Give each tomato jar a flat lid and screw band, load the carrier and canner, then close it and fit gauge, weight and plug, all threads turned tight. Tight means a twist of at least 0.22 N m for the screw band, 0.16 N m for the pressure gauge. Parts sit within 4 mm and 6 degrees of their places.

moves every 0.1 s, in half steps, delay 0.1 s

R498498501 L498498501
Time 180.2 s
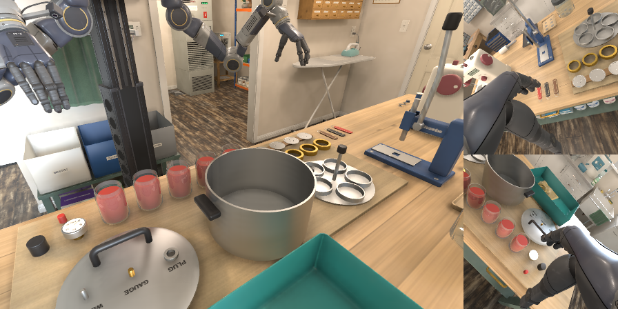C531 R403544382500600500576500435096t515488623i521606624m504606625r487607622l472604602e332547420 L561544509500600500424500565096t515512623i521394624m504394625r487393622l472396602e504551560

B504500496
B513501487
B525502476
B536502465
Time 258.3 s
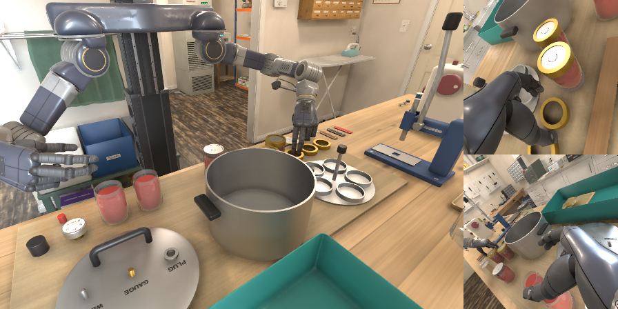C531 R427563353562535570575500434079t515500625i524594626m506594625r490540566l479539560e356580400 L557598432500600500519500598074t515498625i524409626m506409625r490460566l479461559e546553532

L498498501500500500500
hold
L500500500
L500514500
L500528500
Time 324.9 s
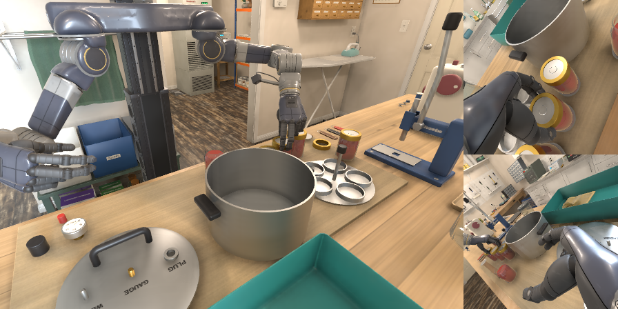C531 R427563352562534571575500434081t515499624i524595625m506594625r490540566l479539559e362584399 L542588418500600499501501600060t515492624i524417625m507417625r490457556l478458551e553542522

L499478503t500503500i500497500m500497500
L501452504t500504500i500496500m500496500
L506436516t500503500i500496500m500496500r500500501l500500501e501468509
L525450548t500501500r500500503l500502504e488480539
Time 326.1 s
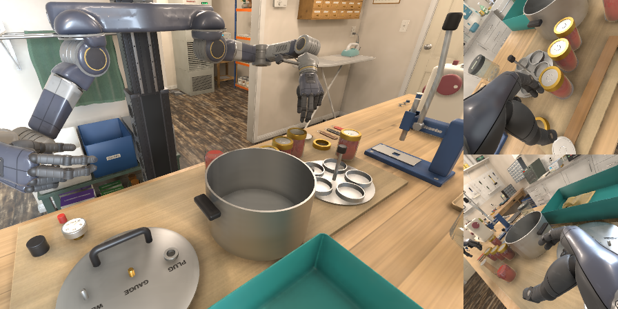C531 R427563352562534571575500434081t515499624i524595625m506594625r490540566l479539559e362584399 L568583459500600499502501600069t515495625i523412625m507411625r490459565l478460558e535548551

L536578560r500501501e468540517
L526564545r500501501l500501501e477534508
L517544532e484522506
L507522517e494508502
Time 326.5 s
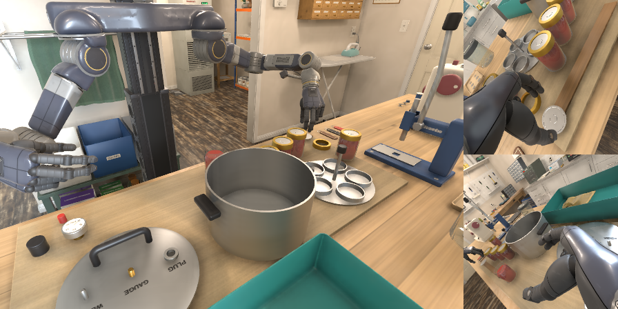C531 R427563352562534571575500434081t515499624i524595625m506594625r490540566l479539559e362584399 L574597469500600500502500600069t515495625i523412625m507411625r490460566l478461560e529555554

L502506506
hold
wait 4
L500498500
hold
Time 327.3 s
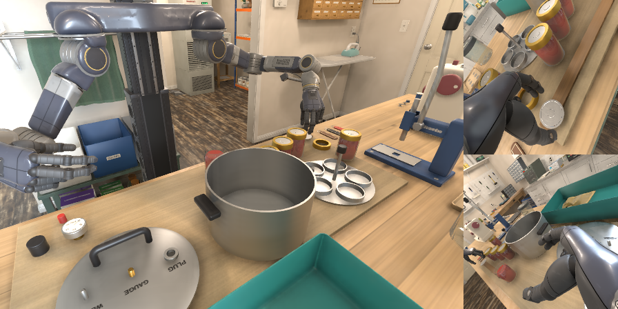C531 R427563352562534571575500434081t515499624i524595625m506594625r490540566l479539559e362584399 L574598470500600500502500600069t515495625i523412625m507411625r490460566l478461560e529555554

hold
hold
L503514501
L506528501
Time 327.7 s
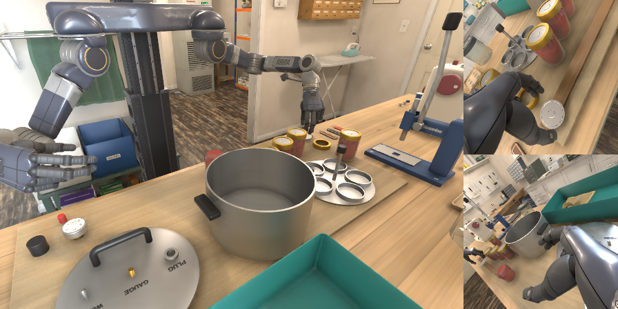C531 R427563352562534571575500434081t515499624i524595625m506594625r490540566l479539559e362584399 L575599469500600500502500600069t515495625i523412625m507411625r490460566l478461560e529556554

L504534499
L501530502498500501500t500496500i500504500m500504500
L498522501t500494500i500506500m500507500
L498514501t500497500i500501500m500502500r500500499l501500499
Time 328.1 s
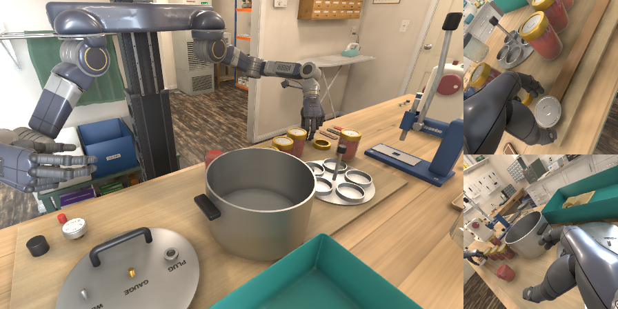C531 R427563352562534571575500434081t515499624i524595625m506594625r490540566l479539559e362584399 L576606469500600499502501600062t515492625i523415625m507415625r490460566l478461560e528560552

L498508501t500498500i500502500m500503500r500499500l501500500
L499502503t500496500i500505500m500505500r500499500
Li500505500r500500501
Lt500496500i500505500
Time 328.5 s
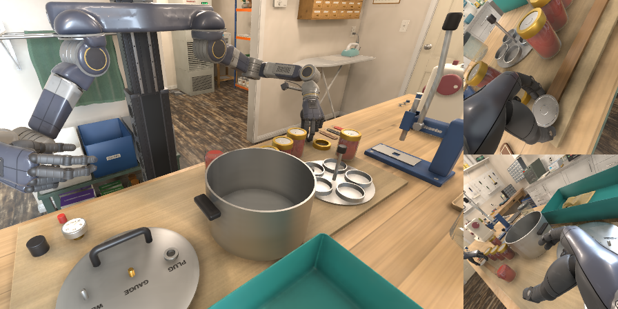C531 R427563352562534571575500434081t515499624i524595625m506594625r490540566l479539559e362584399 L576607469500600499502501600055t515489625i523419626m507419625r490460567l479461560e528560552

Lt500497500i500501500m500501500r500500499
L498494501r500500498l500499498
L494466499r500500497e509476506
L487434492l500500498
L463418474500498500500
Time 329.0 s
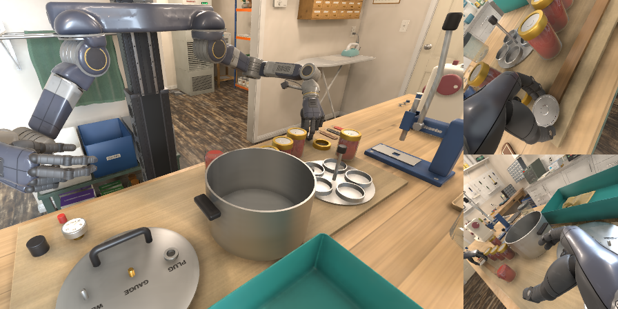C531 R427563352562534571575500434081t515499624i524595625m506594625r490540566l479539559e362584399 L575602469500600499502501600055t515489625i524419626m507419626r490460564l479460558e529556553

L438414455
L426416446500498500500e519456499
L422424444500498500500e524450493
L416444438500498500500e529460483
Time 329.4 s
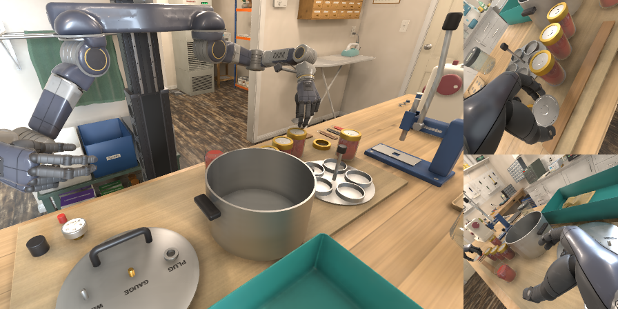C531 R427563352562534571575500434081t515499624i524595625m506594625r490540566l479539559e362584399 L562584459500600500500500600055t515489625i524419626m507419626r490460563l479461557e533547553

L410466433500498500500e536468471
L405484429500496500500e541476461
L402496428e547476445
L401502427498498501500e553474431
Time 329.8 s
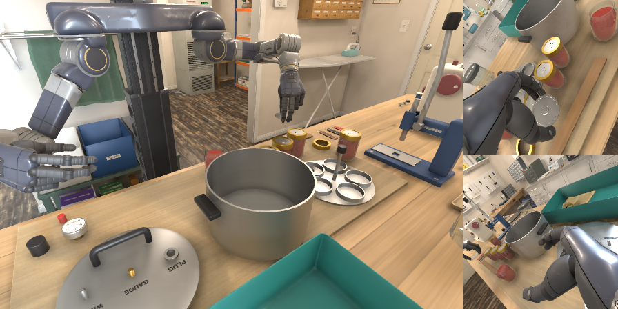C531 R427563352562534571575500434081t515499624i524595625m506594625r490540566l479539559e362583399 L542577444501600500498500600055t515489625i524419626m507419626r490460563l479461557e542540544

R498500501 L401502427498496501500e557476412
L403502427e555478396
L403502427498496501500e548476374
L402502428
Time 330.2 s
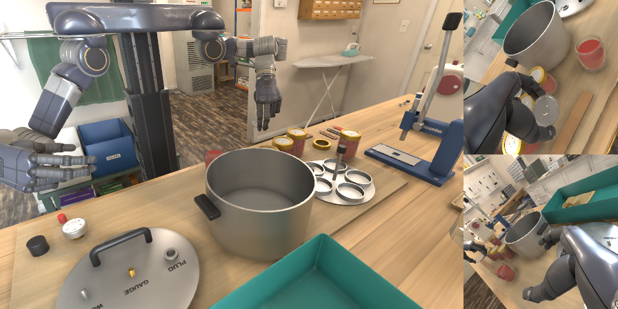C531 R427563352562534571575500434081t515499624i524595625m506594625r490540566l479539559e362584399 L520578428500600500497500600055t515489625i524419626m507419626r490460563l479461557e554534521

L402500428497496499500
L405502429
L410502433e491486352
L427504448498498501500
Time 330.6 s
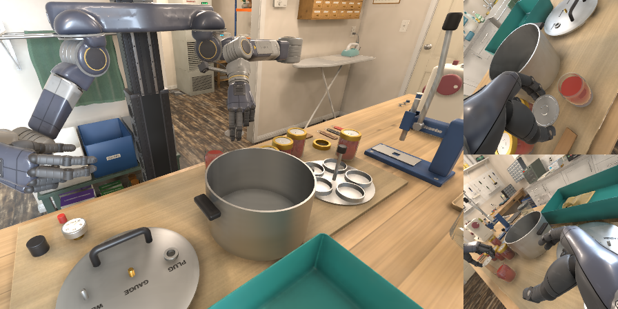C531 R427563352562534571575500434081t515499624i524595625m506594625r490540566l479539559e362584399 L499579412500600500495500600055t515489625i524419626m507419626r490460563l479461557e556532488

L448508465
L473506484
hold
hold
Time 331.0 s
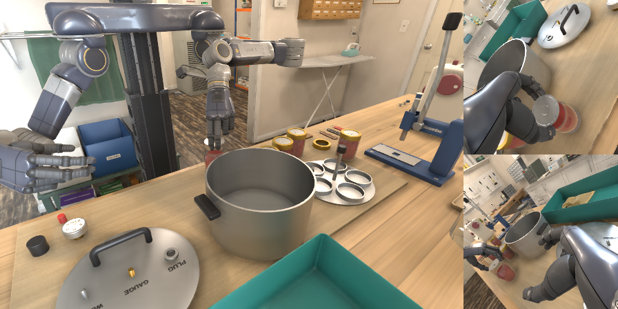C531 R427563352562534571575500434081t515499624i524595625m506594625r490540566l479539559e362584399 L490580405500600500494500600055t515489625i524419626m507419626r490460563l479461557e553532477

hold
hold
Lt501498500r500499499l500499499
L501500504
hold
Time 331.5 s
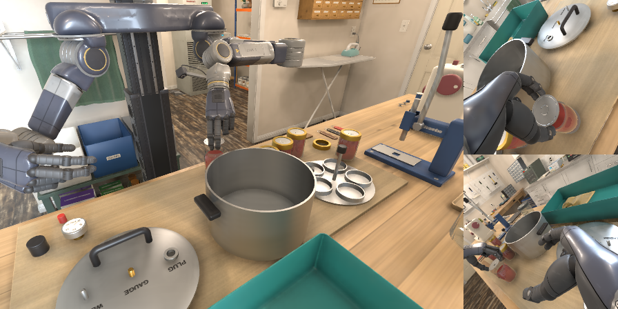C531 R427563352562534571575500434081t515499624i524595625m506594625r490540566l479539559e362584399 L490580405500600499494501600055t515489625i524419626m507419626r490459563l479460557e553532478

L502500503t501497500
hold
hold
hold
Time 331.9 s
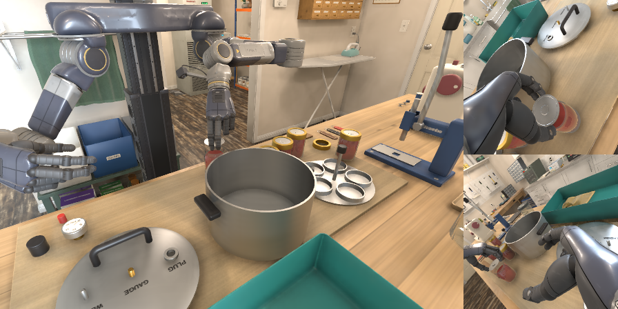C531 R427563352562534571575500434081t515499624i524595625m506594625r490540566l479539559e362584399 L490580405500600499494501600055t516489625i524419626m507419626r490459563l478460556e553532478

L499514506
L498530508t499497500i500502500
L499530506
L501520504t499498500i500501500
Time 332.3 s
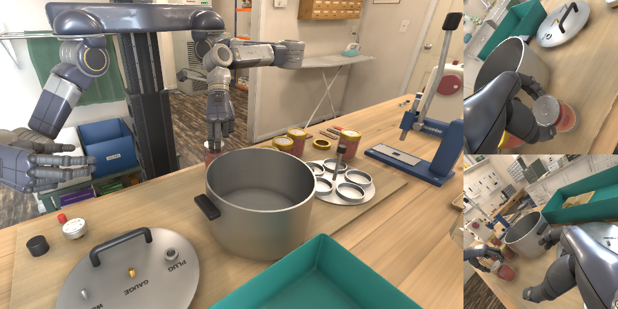C531 R427563352562534571575500434081t515499624i524595625m506594625r490540566l479539559e362584399 L490585406500600499494501600055t515489625i524419626m507419626r490459563l478460556e553535478

L499510503500498500500t500499500e497498495
L499500503500496500500t501501500i500499500m500499500
L501488502t501502500i500497500m500497500
L502476503t501500500i500499500m500499500
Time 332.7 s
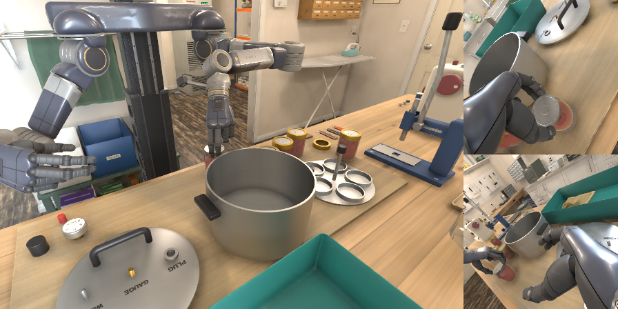C531 R427563352562534571575500434081t515499624i524595625m506594625r490540566l479539559e362584399 L490586406500600500492500600056t515490625i524418626m507419626r490459563l478460556e553535478

L518462512t500502500i500498500m500498500
L539454522t500508500i500492500m500491500r500500502l500500501
L570468537t499507500l500501502
L597488551l500501503e515500627
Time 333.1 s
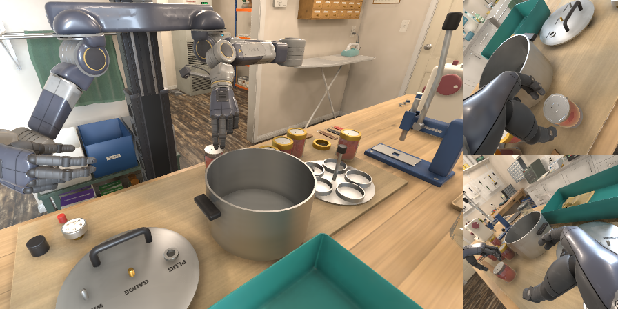C531 R427563352562534571575500434081t515499624i524595625m506594625r490540566l479539559e362584399 L496578408500600499492501600067t516495625i524412626m507412626r490459564l478460557e556532489

L610498557r500501502l500500501
L611498558503502501500l501500501
L610498557e479516620
L609498555e472512605
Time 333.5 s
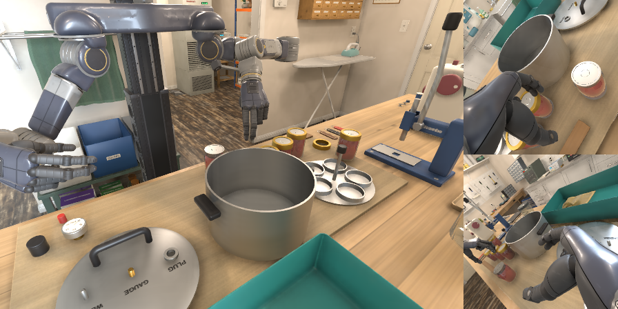C531 R427563352562534571575500434081t515499624i524595625m506594625r490540566l479539559e362584399 L520578420500600500493500600073t515497625i524409626m507409625r490460566l479461559e554535519

L609500555e468516586
L609500555e468520572
L609500555e471516558
L609500555e474520544
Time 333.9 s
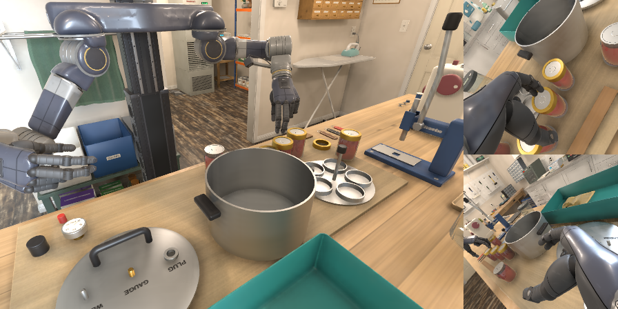C531 R427563352562534571575500434081t515499624i524595625m506594625r490540566l479539559e362584399 L544578432500600500493500600074t515497625i524409626m507409625r490460566l479461559e547538536

L609500555e479520531
L606506554e486514519
L602524552e491520508
L597542548e494526502
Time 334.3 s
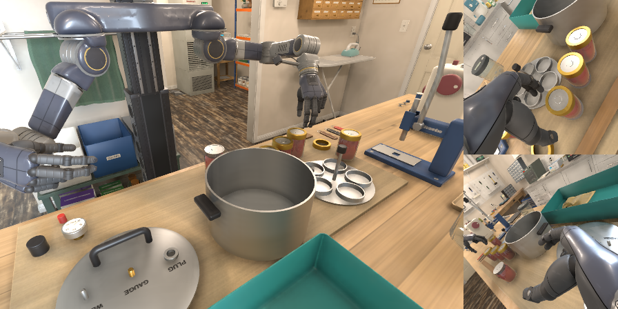C531 R427563352562534571575500434081t515499624i524595625m506594625r490540566l479539559e362584399 L568579443500600500493500600074t515497625i524409626m507409625r490460566l479461559e543543541

L587562543e495534496
L570570537e498536489
L542566523e498532489
L513554508
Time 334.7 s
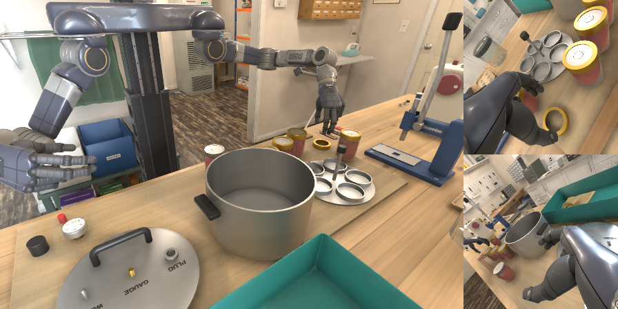C531 R427563352562534571575500434081t515499624i524595625m506594625r490540566l479539559e362584399 L586593452500600500492500600074t515497625i524409626m507409625r490460566l479461559e542550540

L498528501
L497508502
L498500501500500500500
L498498501
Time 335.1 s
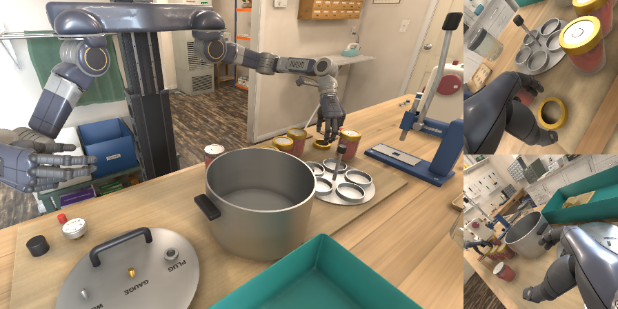C531 R427563352562534571575500434081t515499624i524595625m506594625r490540566l479539559e362584399 L587598452500600500493500600074t515497625i524409626m507409625r490460566l479461559e542553540

L500500500
L502512499
L502526496
L502530499
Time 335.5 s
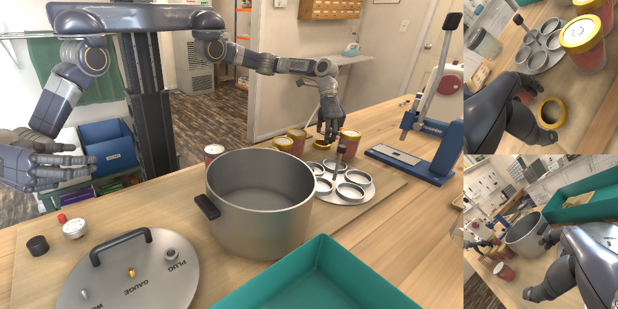C531 R427563352562534571575500434081t515499624i524595625m506594625r490540566l479539559e362584399 L587600452500600500493500600074t515497625i524409626m507409625r490460566l479461559e542554539

L500528500t500497500i500503500m499504500
L498522501t500489500i500511500m499512500
L498514501i500511500m500512500
Lt500490500i500510500m500506500
